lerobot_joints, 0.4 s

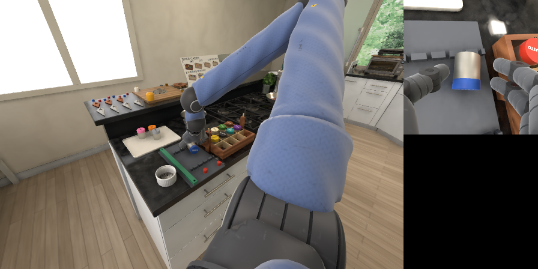R joints 0 124 -19 141 -58 -29 -103, 500 -655 64, 40 -47 -79, -52 -82 23, 62, tips 0 -43 177, 15 42 178, -15 42 178. Torso joints 625. Base. Head -59 31. Camera 99 -85 543, 44 -73 -52, -86 -52 0
{"j1.pos": 0.1, "j2.pos": 124.4, "j3.pos": -18.6, "j4.pos": 140.5, "j5.pos": -58.1, "j6.pos": -28.9, "j7.pos": -103.1, "grip.pos": 41, "thumb_x.pos": 0.0, "thumb_y.pos": -42.7, "thumb_z.pos": 176.5, "index_x.pos": 15.2, "index_y.pos": 41.6, "index_z.pos": 178.2, "middle_x.pos": -15.2, "middle_y.pos": 41.5, "middle_z.pos": 177.9, "t1.pos": 624.6, "forward.pos": 0.0, "left.pos": 0.0, "turn_left.pos": 0.0, "pan.pos": -58.9, "tilt.pos": 31.1}

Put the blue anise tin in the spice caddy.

{"j1.pos": -3.8, "j2.pos": 122.3, "j3.pos": -18.5, "j4.pos": 140.1, "j5.pos": -57.3, "j6.pos": -33.0, "j7.pos": -102.7, "grip.pos": 41, "thumb_x.pos": 0.0, "thumb_y.pos": -43.0, "thumb_z.pos": 176.5, "index_x.pos": 15.2, "index_y.pos": 41.8, "index_z.pos": 178.2, "middle_x.pos": -15.2, "middle_y.pos": 41.7, "middle_z.pos": 177.9, "t1.pos": 624.6, "forward.pos": 0.0, "left.pos": 0.0, "turn_left.pos": 0.0, "pan.pos": -58.9, "tilt.pos": 31.1}
